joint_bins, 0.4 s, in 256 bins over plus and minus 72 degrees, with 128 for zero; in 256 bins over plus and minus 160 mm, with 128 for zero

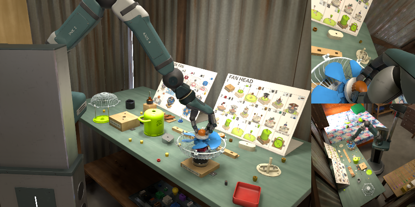R joints 89 36 113 -6 -1, 85 -558 160, -2 0 -100, 4 -100 0, 19, tips 15 29 123, 21 63 124, 4 65 125. Torso joints 713. Base. Camera -898 -453 615, 94 7 -33, 7 -100 0

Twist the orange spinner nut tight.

130 128 132 122 161 12 129 132 126 128 126 128 128 127 128 128 128 128 128
